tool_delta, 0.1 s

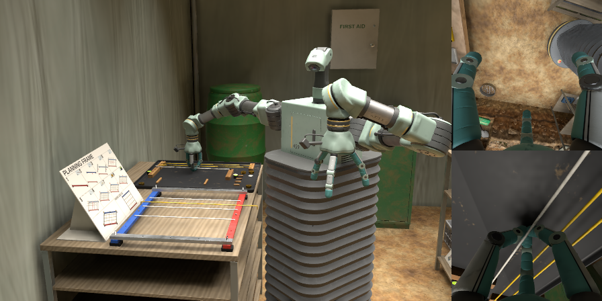R -183 717 2355, 0 100 0, 15 0 99, 0, tips 0 -7 147, 6 4 147, -7 4 147. L 292 415 1201, 0 100 0, -56 0 83, 142, tips 0 82 147, 71 -41 147, -71 -41 147. Base. Camera 743, 0 26 97, 100 2 0

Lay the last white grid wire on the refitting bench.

R500500487t500507496i493495495m507495496 B500500500
